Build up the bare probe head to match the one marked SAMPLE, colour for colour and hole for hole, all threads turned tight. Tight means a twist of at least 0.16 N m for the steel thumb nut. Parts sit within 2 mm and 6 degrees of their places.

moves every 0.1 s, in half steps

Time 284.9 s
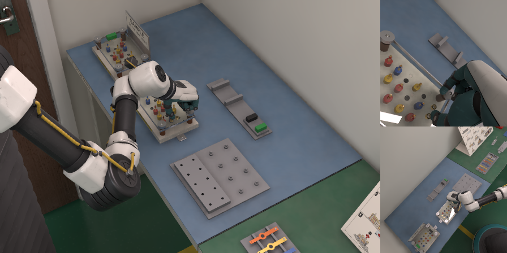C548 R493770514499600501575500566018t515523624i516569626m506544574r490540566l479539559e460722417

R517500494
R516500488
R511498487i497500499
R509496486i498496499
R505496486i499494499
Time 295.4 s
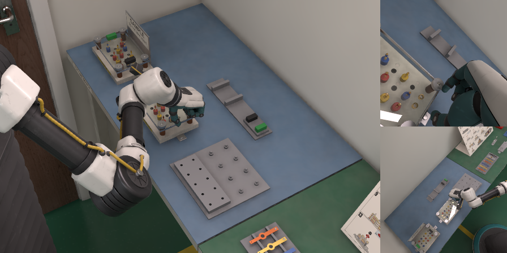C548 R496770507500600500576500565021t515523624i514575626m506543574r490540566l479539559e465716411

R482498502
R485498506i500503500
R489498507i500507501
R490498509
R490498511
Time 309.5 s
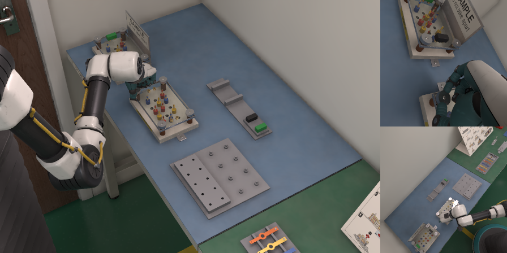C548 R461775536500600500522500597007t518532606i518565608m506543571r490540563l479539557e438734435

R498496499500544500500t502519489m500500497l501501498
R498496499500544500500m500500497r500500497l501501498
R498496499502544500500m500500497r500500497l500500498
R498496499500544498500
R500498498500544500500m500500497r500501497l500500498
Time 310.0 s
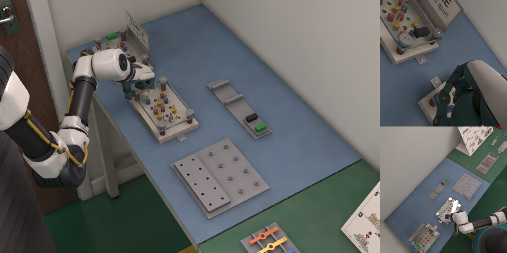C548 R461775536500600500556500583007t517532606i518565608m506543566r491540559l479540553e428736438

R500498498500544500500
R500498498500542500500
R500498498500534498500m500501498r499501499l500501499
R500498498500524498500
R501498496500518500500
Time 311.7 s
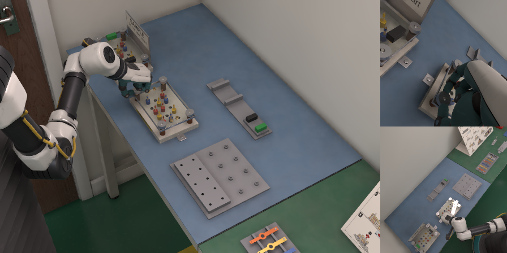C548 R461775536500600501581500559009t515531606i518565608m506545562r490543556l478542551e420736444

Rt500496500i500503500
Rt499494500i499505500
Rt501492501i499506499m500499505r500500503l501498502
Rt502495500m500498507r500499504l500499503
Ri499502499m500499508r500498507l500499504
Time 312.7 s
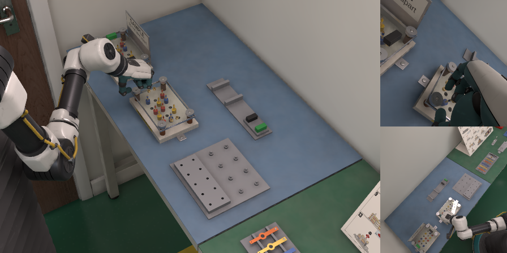C548 R462770534500600501578500562019t517523606i517571607m506543574r490541564l479538558e423737441

R549482419500434498500r500500502
R549490419500426500500
R544496424500428500500r500499501
R537496432500434500500
R536500434500438500500
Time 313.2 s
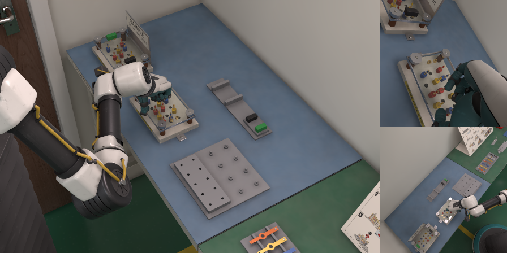C548 R474768515501600501532499595019t517523606i517571607m506543574r490540566l479538559e459722412

R539508429498440500500
R536520436499448502500
R525532459
R511534485500490502500
hold
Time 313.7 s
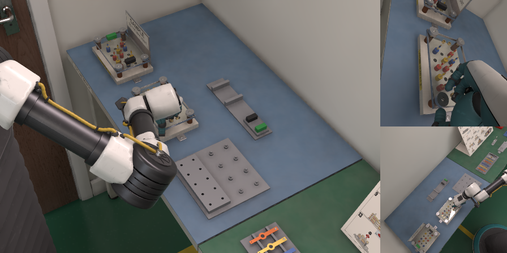C548 R481774503500600500499500600019t517523606i517571607m506543574r490540566l479538559e478698403

R496506501
R498498500500500498500
hold
hold
R500498502t500503500i500497500
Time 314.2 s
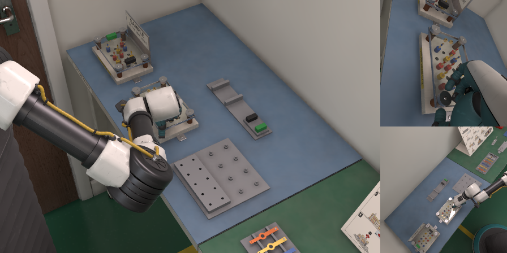C548 R481775503500600500499500600019t517523606i517571607m506543574r490540566l479538559e477700403

R501498504t501505500i501495500
hold
Ri501495500
Ri500495500
R498496500500502500500t500501500i499500500
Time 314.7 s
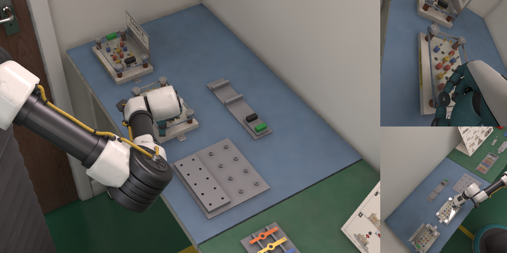C548 R481775503500600500499500600011t517528606i518565608m506543574r490540566l479538559e477700403

R498498500500516500500t500502500
R500498498500532500500t500504500
R498498499500542500500t500501500i500499500
R498496500500544500500t501506497i502492497m500500499r500500498l500501499
R496498501500544500500t502513493i503484492m500500497r500500497l501501498
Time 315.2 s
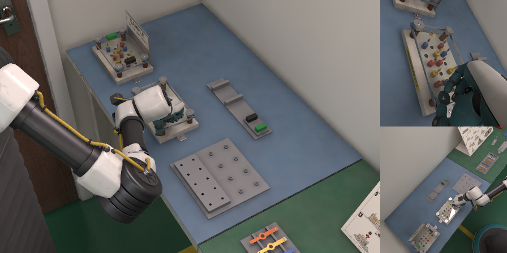C548 R481775503500600500523500597009t517530606i518565608m506543574r490540566l479539559e472706401

R498498500500544500500t502516492i503483491l501501497
R498498500500544500500t502516492m500500497r500500497
R498498500500544498500t503518491i503483490m500500497r500500497l500500498
R498498500500544498500t503519490i504481489m500500497r500500497l500500498
R496498501500544500500t504520490m500500497r500500497l500500498
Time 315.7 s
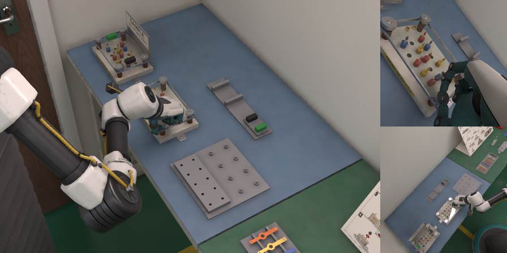C548 R481775503500600500560500580007t515532606i523564608m506544568r490540561l479540555e461717402

R495498503500544500500i497481489m500500497r500500497l500501498
R499498502500544500500
R500498500500544500500i503480488m500500497r500501498l500501498
R500500500500544500500
R500500500500544498500
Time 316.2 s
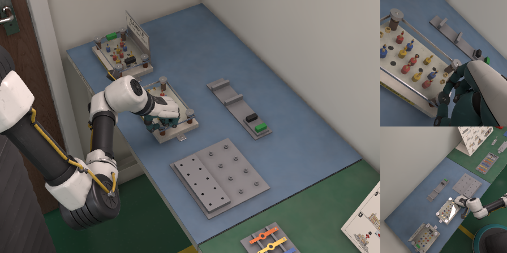C548 R481774503499600500583500556007t515531606i518564608m507544565r491541558l479541552e450727408

R500500500500544498500t506520489m500501498r499501499l500501499
R500500500500544498500
R500500500500542500500
R498500500500532500500r500501499l500500499
R500500500500522500500
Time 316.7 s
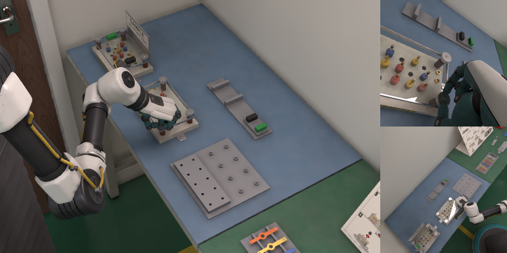C548 R481774503500600500597500524008t515531606i518563608m507545563r490542557l478542551e441733417

R500500500500518500500
R500500498500516500500
R500500498498516500500
R500500498498516499500
R500500498500516498500
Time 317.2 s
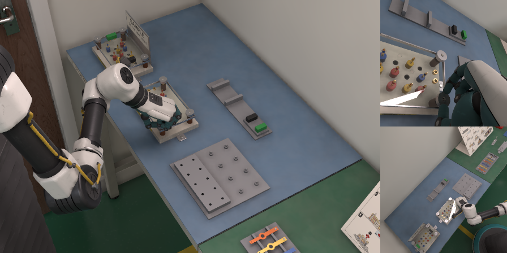C548 R481774503500600500599500511008t514531606i518563608m507545563r490542556l478542551e439734421

R498500499500514500500
R500500498500514500500t509521489r500501499
R500500498500516500500
R498500499500516500500
R498500500500516500500
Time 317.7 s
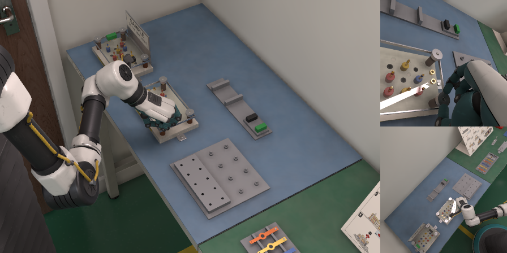C548 R481774503500600501600500499008t514531606i518563608m507545563r490543556l478542551e437735424

R498498500500496500500
hold
hold
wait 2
Rt506513494i502488494
Rt501502499i500498499
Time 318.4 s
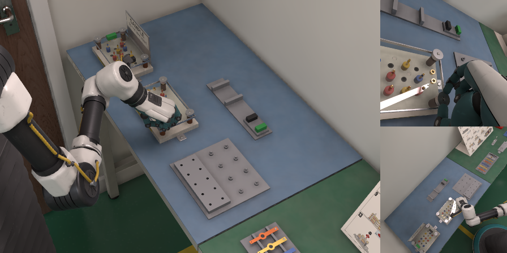C548 R481774503500600501600500502008t515531606i518563608m507545563r490543556l478542551e437735423

Rt500498500i500502500
Rt499496500i499504500
Rt499492501i499509500m500500502r500499501l500499501
Rt501491501m500499506r500499502
Rt502496500i500504499r500499505l500499504
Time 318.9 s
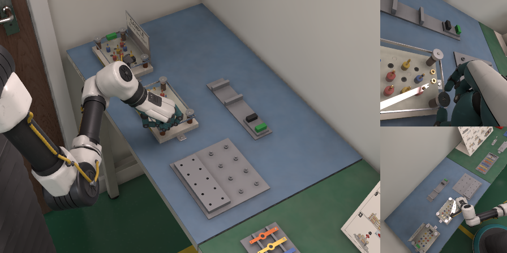C548 R481775503500600501600500502019t514523607i517571608m507544565r490542556l478541551e437735424

R498496500m500500506r500499504l501499504
R500488500m500500506r500499507l501499506
R503472503
R508460506500490500500m500500503r500499505l501499504
R515464511500464500500r500500502l500500502
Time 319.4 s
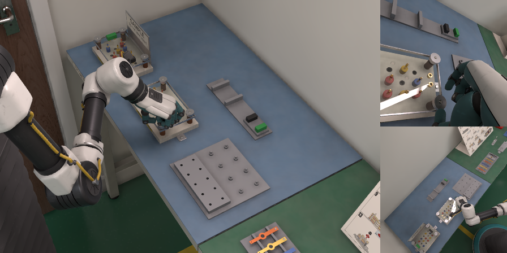C548 R481771504500600501600500504020t516522607i517571607m507544573r490541565l479539558e439734424

R520476514500440500500m500500501
R524488515500426498500
R525492517500420500500
R525496517500420500500
R523496517500418500500
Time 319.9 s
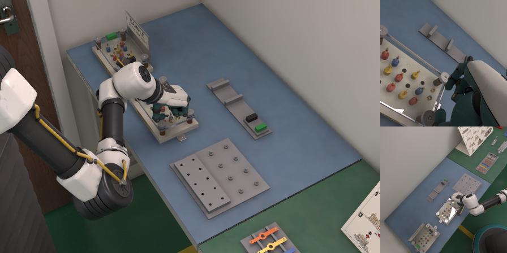C548 R487768507500600500585500553020t516523607i517571607m506544574r490541566l478539559e458722412

R523498517500420500500
R523498517500420500500
R523498517500420502500
R524498515500422500500
R524496515500430500500
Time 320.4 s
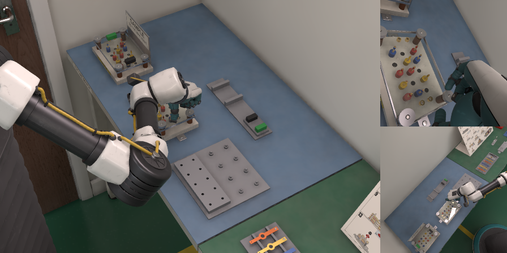C548 R493768511500600499527501596020t516523607i517571607m506544574r490541566l478539559e477702409

R522496513500438500500
R520500516502442500500
R520508514502444500500
R518516514500450500500
R511526510500468502500
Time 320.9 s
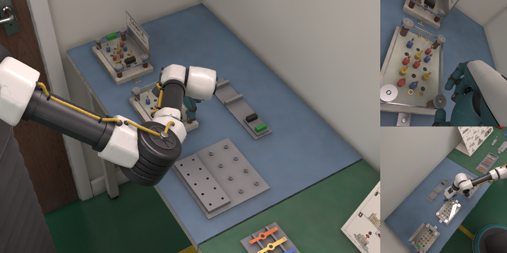C548 R499770514501600500479500598020t516523607i517571607m506544574r490541566l478539559e480699418

R503532505
R498524500
hold
hold
hold
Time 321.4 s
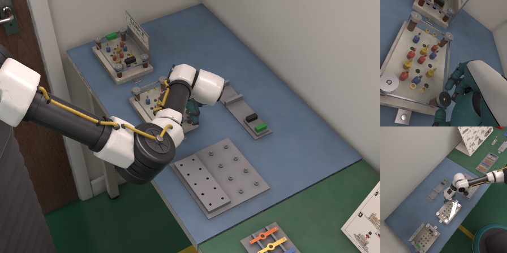C548 R500775515500600500473500596020t516523607i517571607m506544574r490541566l478539559e477704422

Rt501501500i500499500
Rt501505500i500495500
hold
Ri500495500
Rt500502500i500495501
R500498498
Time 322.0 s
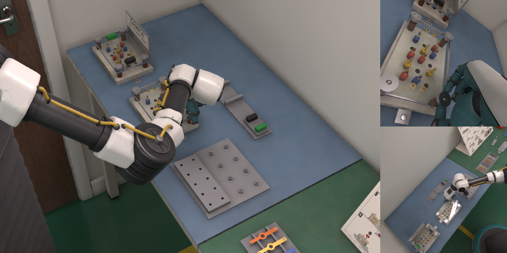C548 R500775515500600500473500596012t517527607i517566607m507544574r490541566l478539559e477704421

Rt500497500i501495500
Rt500500499i501497498
Rt501507497i502491495m500500497r500500498l501500498
Rt502516493i503485491r500500497
Rt502518492i504482489m500500497l501500497
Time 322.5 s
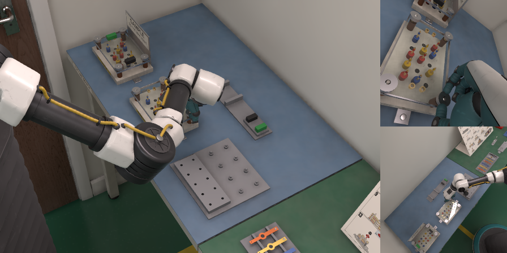C548 R500775515500600500473500596009t518530605i518563607m507544572r490541563l479539557e477704422

R497496497i503482489m500500497r500500497
Rt502519491i504480488m500500497r500500497l501500498
Rm500500497l500500498
Rm500500497r500500497l500500498
Rm500500497l500500498
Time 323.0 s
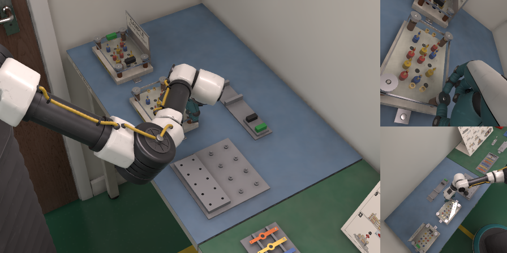C548 R500775515500600500473500596008t517531606i519564608m507544567r490540560l479540554e478704421

hold
R498498499500510500500m500500497r500501498l500501498
R498498499500526500500
R498498499500538500500
R498498499500542500500t503518490m500501498r499501498l500501499
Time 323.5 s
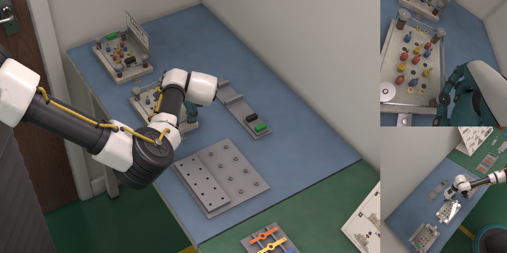C548 R500775515500600500491500600008t517531606i519564608m507544564r491541557l479541552e477705419

R498498499502544500500
R498498499502544500500
R497498497500544500500
R498498499500544500500
R498498499500544500500
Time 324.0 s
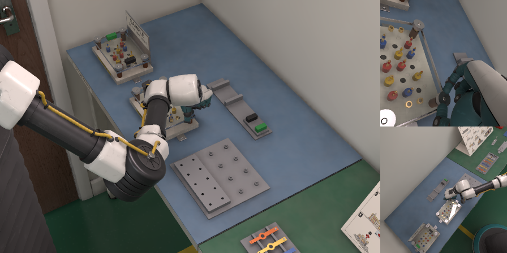C548 R500775515500600500527500596008t516531606i519563608m507545562r490542556l478541551e473710415

R498498499500544500500
R498498499500544500500
R497498497500546500500
R497498497500544500500
R499498496500544500500
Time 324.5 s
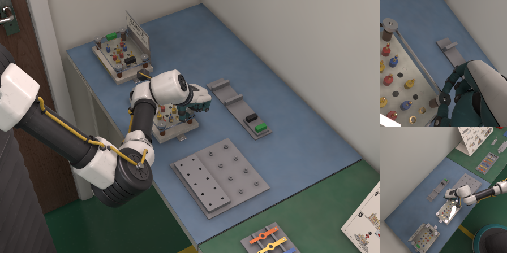C548 R500775515500600500557500582008t515531606i519563608m507545562r490542556l478541551e466717416

R499498496500544500500
R499498496500544498500
R499498496500538498500
R499498496500528500500t507518490r500501500
R499498496498520500500
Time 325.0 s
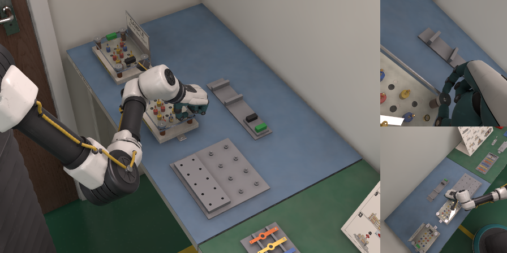C548 R500775515500600501581499559008t514531606i519563608m507545562r490542556l478541551e459723421

R499498496498516500500
R498496499500496500500
hold
hold
hold
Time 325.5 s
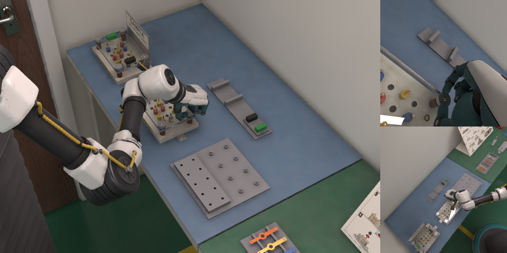C548 R500775514500600501581499559008t515531606i519563608m507545562r490543556l478541551e459723421

hold
Rt505513493i501485492
Rt501504498i500495498
Rt500499500i500501500
Rt500496501i501503500
Rt500494501i501506500m500500501
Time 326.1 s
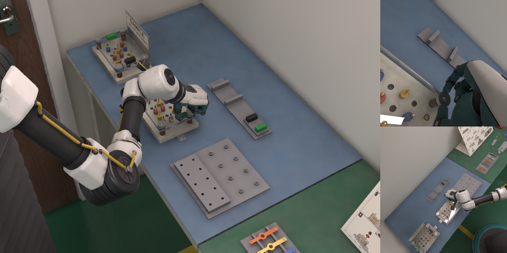C548 R500775514500600500581499559010t515530606i518565608m507545562r490543556l478541551e459723421

Rt500491500i499508499m500499505r500499504l500499504
Rt501495500i498506499m500498507l500499503
Ri498502499m500498508r500498507l501497504
R498492500t502500500m500500506l501499504
R498472500i500499500m500501505r500499505l501499504
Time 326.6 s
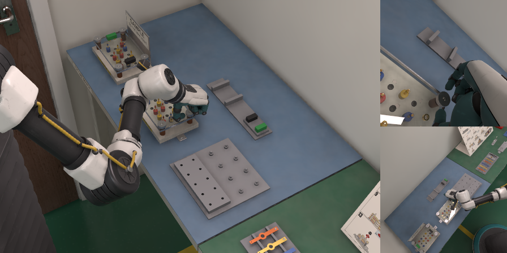C548 R500774514500600501581499559020t516522607i517572607m507543572r490540563l479539557e459723421

R506452501r500500502
R536442496500502500500r500500502l500500502
R568448490500504500500
R598464487500506500500
R612482486500506500500
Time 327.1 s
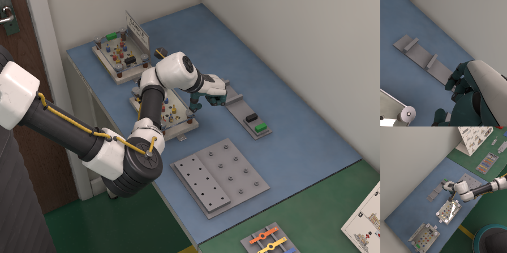C548 R511764513500600501582499557020t517522607i517571607m507544574r490540566l479539559e471712419

R620492484500508500500
R620492484500508500500
R618490485500508500500
R606490487500506498500
R586492488500506498500
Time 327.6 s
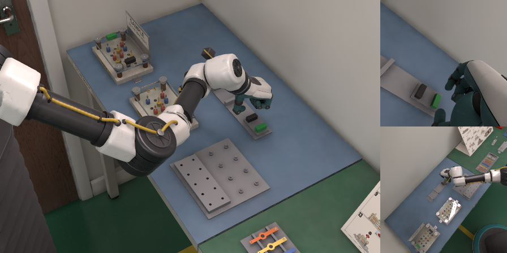C548 R543762509500600500585500552020t517522607i517571607m507544574r490540566l478539559e478704426

R559496490
R530496495
hold
hold
hold
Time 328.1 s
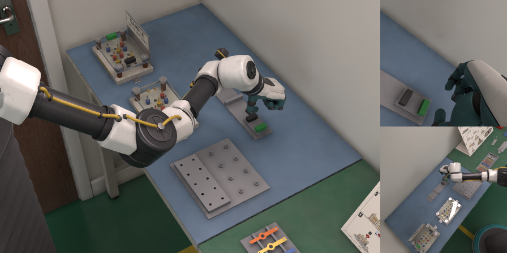C548 R549762508500600500586500551020t517522607i517571607m507544574r490540566l478539559e478704431

hold
hold
hold
R496496499
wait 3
Rt500500501i499501503
Rt501494509i498509511
Rt501482517i498522517
Rt499471515i499529512
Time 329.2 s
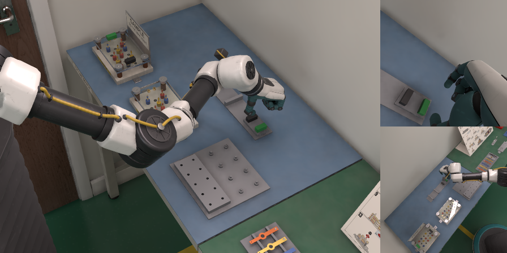C548 R548762508500600500586500551039t518512620i514587623m507544574r490540566l478539559e478704431

Rt499473508i500523505
Rt498482501i501512500
hold
R498496499t499497499i501501500
Rt499502501i500499500
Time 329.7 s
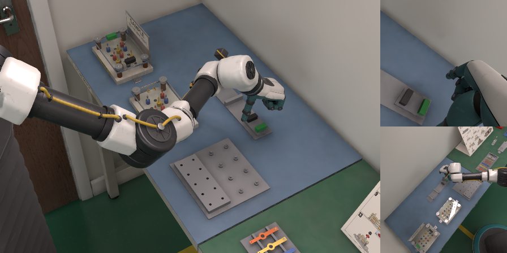C548 R548762508500600500586500551071t516488623i515605624m507544574r490540566l478539559e478704431

R498508499t499514501i499489501
R498526499t500516501i500488501
R496540499t500512501i500485501
R496542501i500487500
R496530501t500506499i500487500
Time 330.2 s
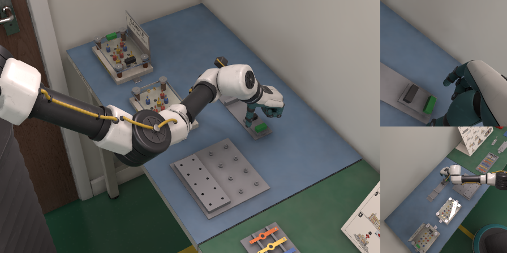C548 R548769508500600500586500551046t515504627i515588625m507544574r490540566l478539559e475707434

Rt500500498i500488500
R498500499t500506499i500495500
Rt500509499i500495500
Rt500510500i500497500
Rt500505500i500499500
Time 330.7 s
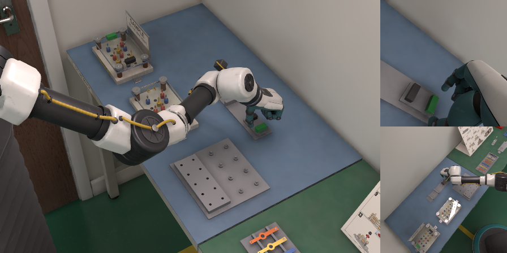C548 R548772508500600500586500551031t515514624i515576625m507544574r490540566l478539559e474708436

Rt500508499i501489498m500500499r500500499l500500499
Rt500503500i500499500m499500500r500500501l501500500
R498504499t500503500i500497500r500500501
R498516499i499505501m500500501r500500501
R498526499
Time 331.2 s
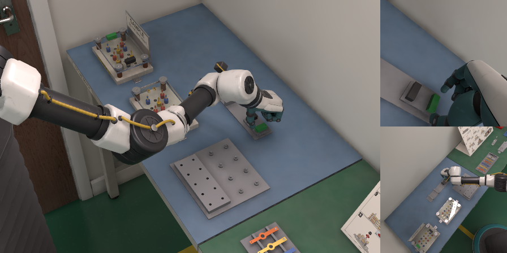C548 R549774508500600500586500551025t515519624i515573625m506544574r490540566l479539559e473709437

R496528501
R498520500
R496510501
hold
hold
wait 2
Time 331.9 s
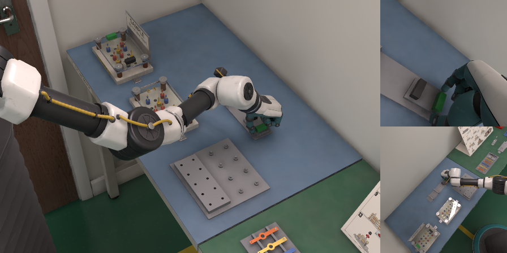C548 R549778508500600500586500551025t515519624i515575625m506544574r490540566l479539559e471711440

hold
R497494497
hold
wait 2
Rt500506500i500495500
hold
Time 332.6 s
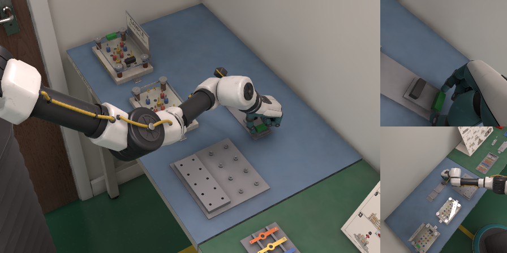C548 R549778508500600500586500551022t515521624i515573625m506544574r490540566l479539559e471711440

Ri500495500
Rt500505500i500495500
Rt500504500i500495500
Rt500500499i500499500
Rt500509498i501490498m500500499r500500498l500500499
Rt502518495i503481494m500500497r500500497l500500498
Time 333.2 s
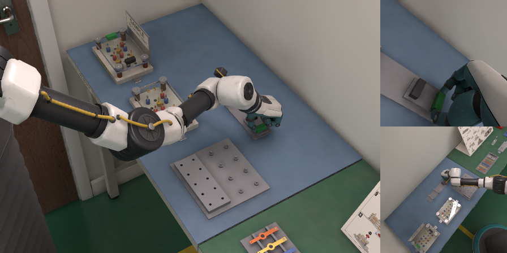C548 R549778508500600500586500551016t515525624i515569626m506544574r490540566l479539559e471711440

R496492499t502525492i504474491l500500497
R496474499m500500497r500500497
R496452499t502525492i504475491m500500497r500500497l501501497
R488424503m500500497r500500497
R473414508m500500497r500500497l501501498
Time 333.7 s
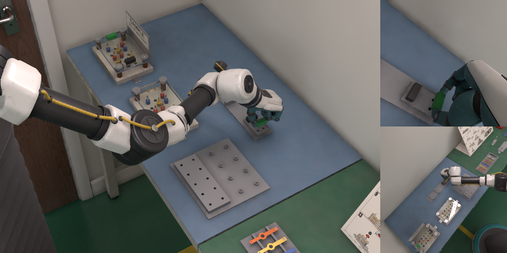C548 R548771508500600500586500551014t515527624i516568625m507544569r490540561l479540555e474708435

R440436523m500500497r500500497l500500498
R409470534
R393492542t503525492m500500497r500501497l500500498
R390496547
R390496547m500500497l500501499
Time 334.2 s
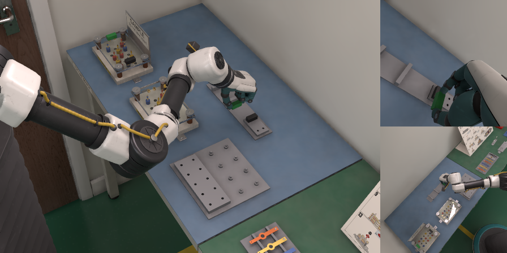C548 R528763516501600500586499551014t515527624i516568625m507544565r490541558l479540552e472711429

R389498545
R389498545t504525492m500501498r499501499l500501499
R389498545
R390496547
R389496545r500502499l500501500
